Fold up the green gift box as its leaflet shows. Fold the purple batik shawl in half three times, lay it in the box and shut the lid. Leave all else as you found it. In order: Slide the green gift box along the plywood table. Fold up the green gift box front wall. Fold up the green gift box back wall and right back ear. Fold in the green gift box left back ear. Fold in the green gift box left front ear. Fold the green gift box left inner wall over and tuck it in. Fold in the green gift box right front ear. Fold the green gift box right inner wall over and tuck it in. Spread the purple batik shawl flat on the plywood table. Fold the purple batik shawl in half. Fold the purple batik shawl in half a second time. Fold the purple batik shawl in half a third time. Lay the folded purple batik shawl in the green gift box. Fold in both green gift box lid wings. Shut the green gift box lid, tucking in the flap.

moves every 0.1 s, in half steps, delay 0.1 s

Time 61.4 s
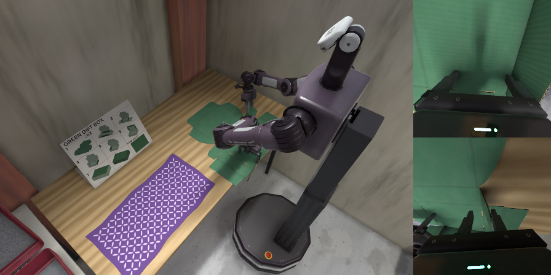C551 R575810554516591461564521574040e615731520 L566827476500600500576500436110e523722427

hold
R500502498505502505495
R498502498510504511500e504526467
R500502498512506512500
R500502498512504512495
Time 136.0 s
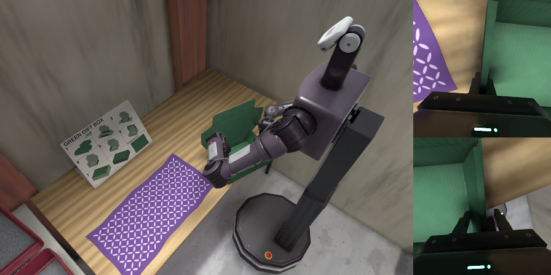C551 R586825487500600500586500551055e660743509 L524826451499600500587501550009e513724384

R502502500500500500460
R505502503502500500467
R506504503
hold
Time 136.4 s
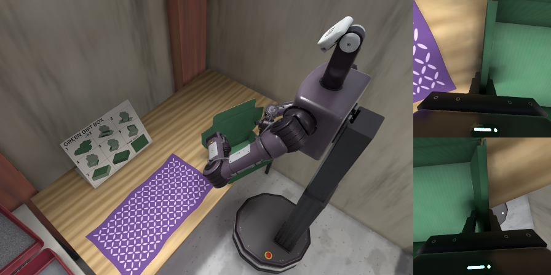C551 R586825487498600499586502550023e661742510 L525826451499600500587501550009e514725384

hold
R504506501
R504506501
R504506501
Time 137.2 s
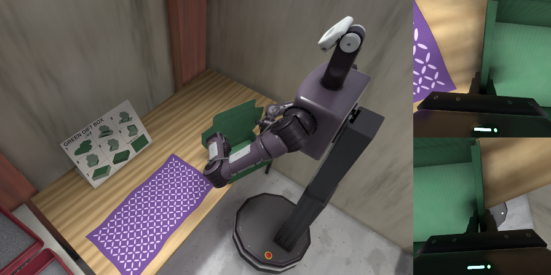C551 R587824488499600499586501550012e661742510 L525826451499600500587501550009e514725384

hold
R500508500500500500500
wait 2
R502500500 L499504494
R500496502 L499498496
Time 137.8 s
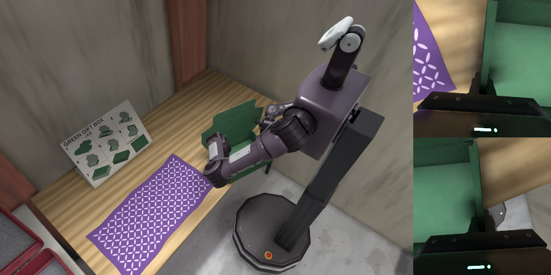C551 R587824488500600500586500550009e661742509 L525826451499600500587501550009e514725384

R498494512 L495494507
R495494523 L491496521
R491496538 L489498534
R487498548 L482498545
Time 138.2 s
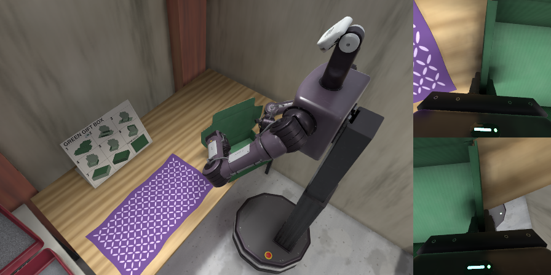C551 R586823491500600500586500550009e661742510 L524825453499600500587501550009e514725386

R483498555 L481500551
R485498555 L481500551
R485500553 L483500549e503496552
R485500553 L483502549
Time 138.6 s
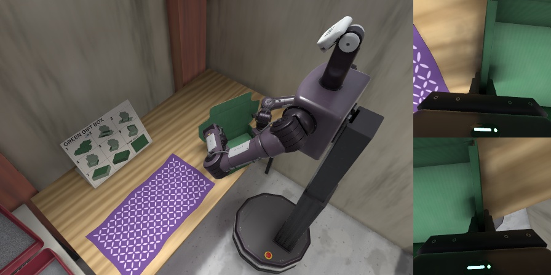C551 R583823502500600499586500550009e658741512 L521824464499600499587501550009e514726396

R485502555 L483502551
R485502555 L481504551
R485504555 L481504551
R487506550 L482506547
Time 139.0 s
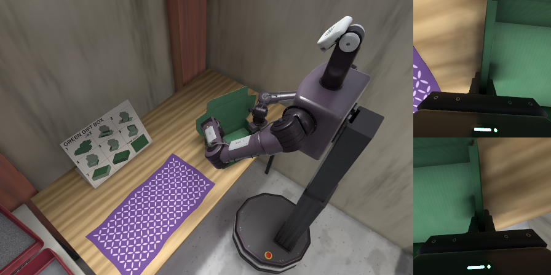C551 R579823515500600499586500550009e653740517 L517825477500600499587501550009e517725411

R490504542 L485504538
R492502529 L489504526
R496502517 L493502511
L496502501
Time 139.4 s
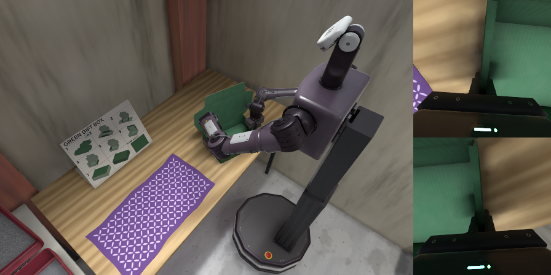C551 R577824522500600499586500550009e651739518 L514825485499600499587501550009e519725418

hold
hold
R502504500
R502508500
R502514500
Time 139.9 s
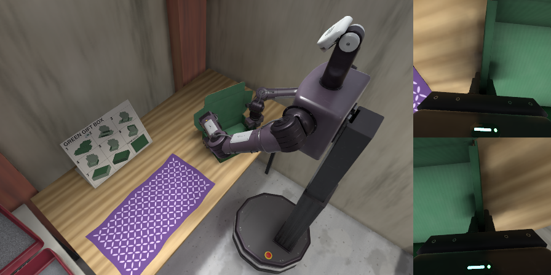C551 R576824523500600500586500550009e651739519 L514825485499600500587501550009e520724418

R502520500
R502524500
R502526500
R502526500
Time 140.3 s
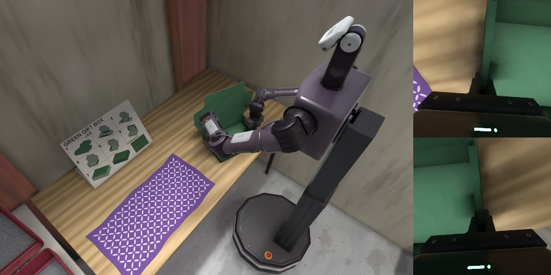C551 R576825523500600500586500550009e650739519 L514825485499600500587501550009e520724419

hold
hold
hold
R504518499500500498533 L498502498500500500533
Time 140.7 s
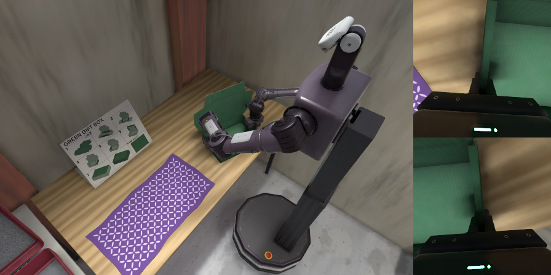C551 R576825523500600500586500550009e650739519 L514825485499600500587501550009e520724419

R506512499
R508504497 L498502498498500502500
R508500497
R508498497
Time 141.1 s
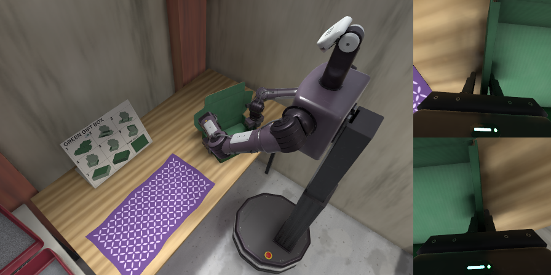C551 R577825523500600500586500551017e651739518 L513826485499600499586501550036e520725418

R502494498 L502496498
R500480498 L500486498
R500462498 L500472498
R500442498e495488519 L502454498
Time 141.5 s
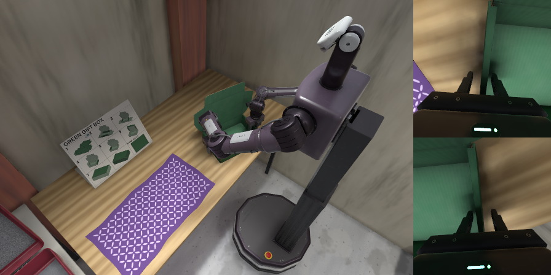C551 R577821523500600500586500551042e651739519 L513823485498600499587502550042e519724418

R498424498500500502500e488458558 L504440499
R498418498500496502500e485422593 L500436500
R506424497502492500500e485408593 L500436498e479476495
R515448494504484499500e496428561 L501442490500506500500e474470487
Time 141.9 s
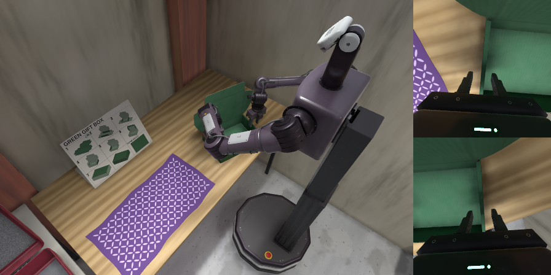C551 R577804523499600501585500552042e650730530 L514810485498600499587502550042e515721415

R519472489505474503500e509454533 L500450482502512502500e471468480
R518484487505468503500e515466522 L498466472503518506500e470470472
R517488490506468503500e513470518 L499480464503524506500e471470466
R513492490507470505500e512470516 L497488462503524504500e473470465
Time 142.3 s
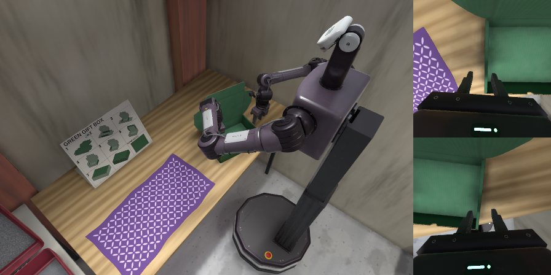C551 R580798521496600505573499568042e651717540 L513800481495600502592504540042e509714410

R513496490507468505500e512472514 L495492462503524506500e475470465
R513496490506468503500e513480508 L495494462503524506500e481478462
R511496492505468503500 L495494462503524506500
R509498495504468501500 L493496463503524506500
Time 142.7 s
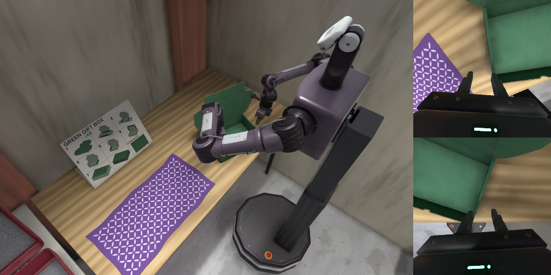C551 R583796519492599508554498584042e654712543 L512798473492600505597507523042e503708401

R509502495504468499500 L493498461503526504500
R505502495504468499500 L491498461501526504500
R506502497506468499500 L488500459501524504500
R506500499506468499500 L484500458501524504500
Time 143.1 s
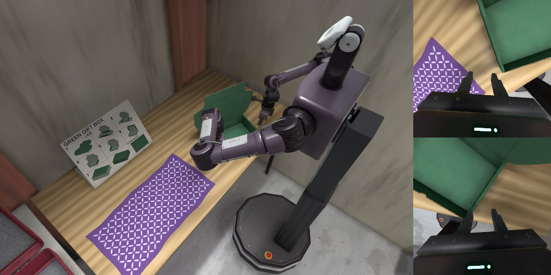C551 R584796518490599509532495595042e657710543 L510797464489599508599510503042e502706391

R506500499504468499500 L484500454499524504500
R506502501504468497500 L482500454499524504500
R506502503506468497500 L480502454501526504500
R506502503506468499500 L477502451499526504500
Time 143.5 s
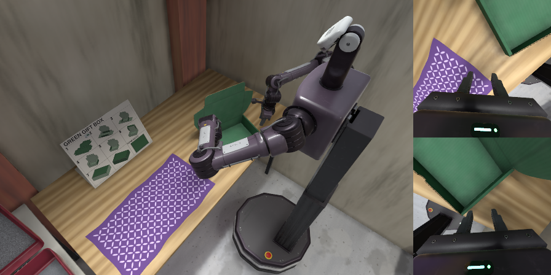C551 R586796519489599510507491599042e658709544 L506796455488599510598513484042e501703381

R506502501506470499500 L477502451499524504500
R506502501504476497500 L481502462499518504500
R502500502502482498500 L486502472499512504500
R502502502 L492502485500508502500
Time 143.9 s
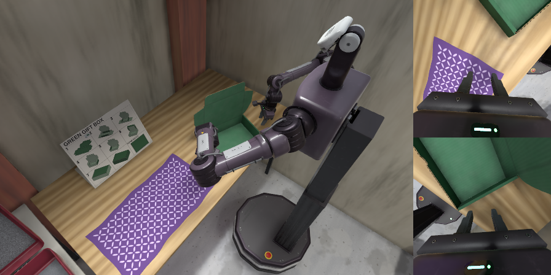C551 R586796519488599511486488598042e660707544 L501797445486599511594516469042e502699371

hold
hold
hold
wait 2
B501503500
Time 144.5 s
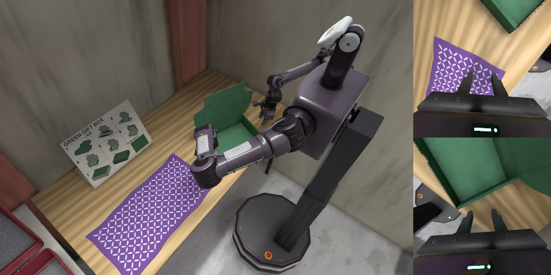C551 R586796520488599511484488598042e660707544 L500797444486598511593517466042e503698368

B502509500
B503516500
R497500496502500500500 L497502496 B503523500
B505529500
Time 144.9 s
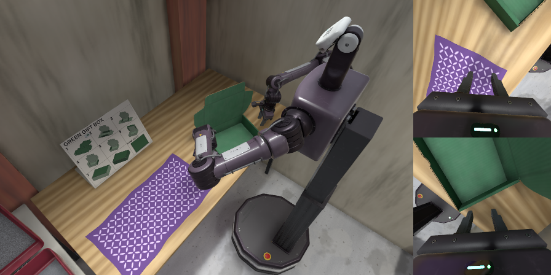C551 R584796518488599510484488598042e657707542 L498797442486598511593517466042e500698366

B506535500
B507540501
B507545501
B509549500
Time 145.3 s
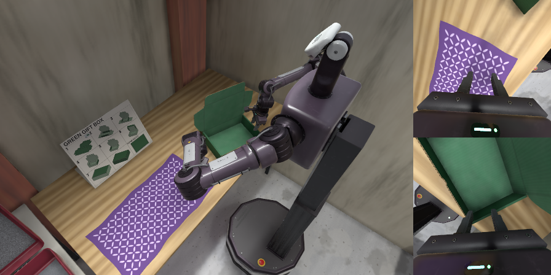C551 R572796508488599511484487598042e645707532 L486797432486598511593517466042e488698356

B509553500
B510557500
B510560500
B511561500
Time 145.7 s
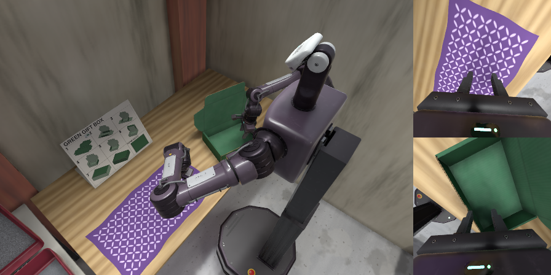C551 R551796490488599511484487598042e621707512 L465797414486598511593517466042e465698336

B511563500
B511564500
B511564500
B511564501
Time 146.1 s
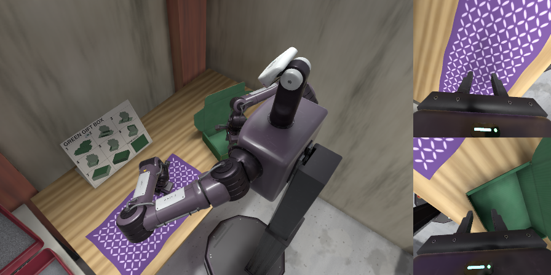C551 R532796474488599511484487598042e605707498 L446797398486598511593517466042e448698323

B511562501
B510560500
B510558500
B510554500
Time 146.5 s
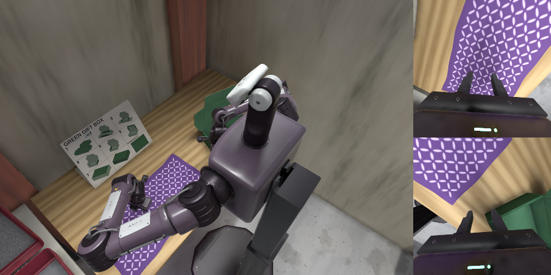C551 R510796455488599511484487598042e583707480 L424797380486598511593517467042e426698304

B509550500
B508546500
B507542500
B506536500
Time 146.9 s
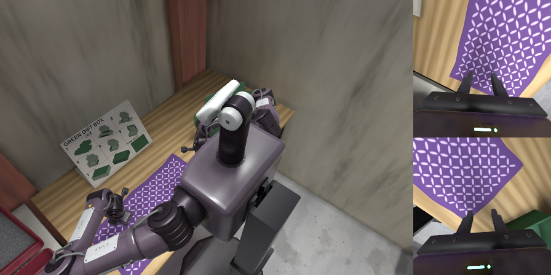C551 R492796441488599511484487598042e565707465 L406797365486598511593516467042e409698289

B505531500
B504525501
B503518500
B502511500
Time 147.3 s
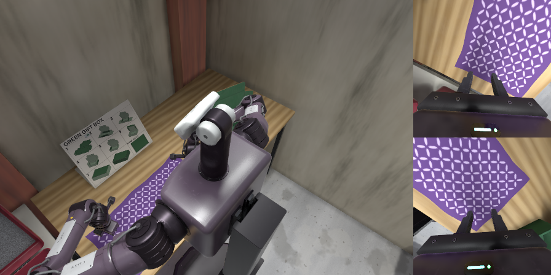C551 R480796430488599511484487598042e553707455 L394797355487598511593516467042e396698279

B501505500
hold
hold
hold
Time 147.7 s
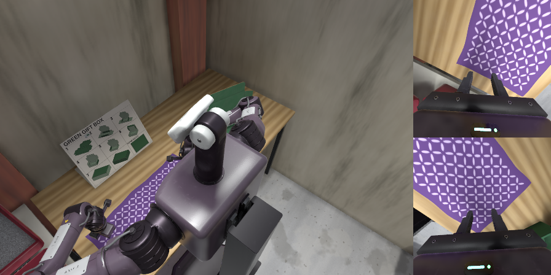C551 R479796429488599511484487598042e552707454 L393797353486598511593517467042e395698278

hold
R495502511500494498500 L492504499500504500500
R491502523500486498500 L484508502498508498500
R485504538499478496500 L477514505495512497500
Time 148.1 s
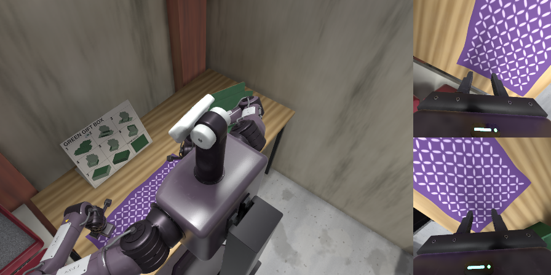C551 R478796431488599511480487597042e551707454 L392797354487599511592516465042e395698279

R481508551499474494500 L468520504494516497500
R479514555499472494500 L464524505494518497500
R478516558499470494500 L464526505495516495500
R478520560499470494500 L467528507495516495500
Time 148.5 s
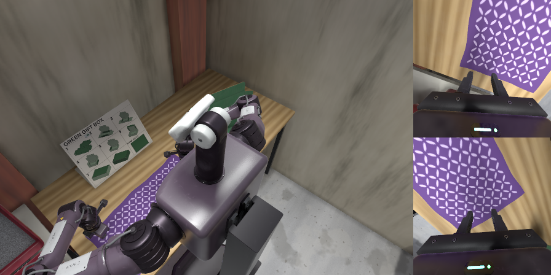C551 R474798441490599508463489592042e549706455 L385801355490599508588512454042e394699282

R476524560499470494500 L467532507494516497500
R474530562499472494500 L469534506495514497500
R473534564499474494500 L471536506495512497500
R474538562497474494500 L472540504495510497500
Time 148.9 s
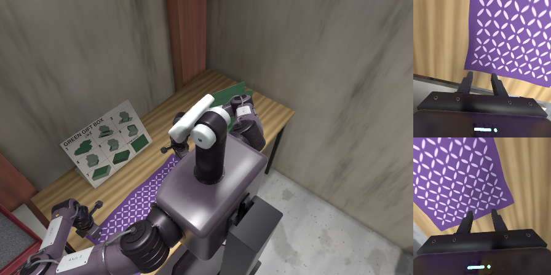C551 R468803455494600505443492582042e542707456 L378808357495600505583507444042e394702290

R474540560497476494500 L475540506495510497500
R476544558497480494500 L477542507495508497500
R475548554497484496500 L481542507497506496500
R480558543499488496500 L486546502498506498500
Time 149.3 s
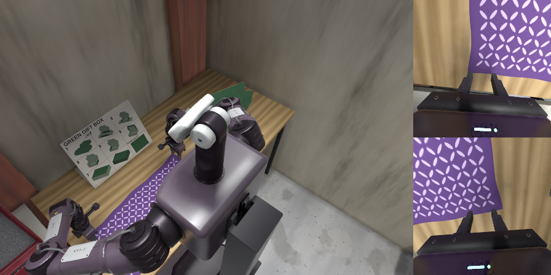C551 R462812468498600501429498570042e528710454 L371817358499600501578502438042e394706300

R486564532500490498500 L492546501
R492556517500494500500 L498538500
R501542506 L500526500500500500500
R502522502 L504514497
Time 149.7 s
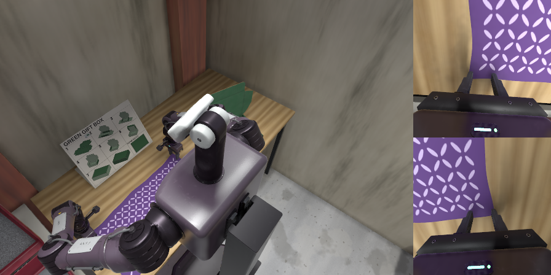C551 R458826476500600499423500564042e512716447 L369827359500600500577500436042e397711308

R504508499 L504506497
hold
hold
hold
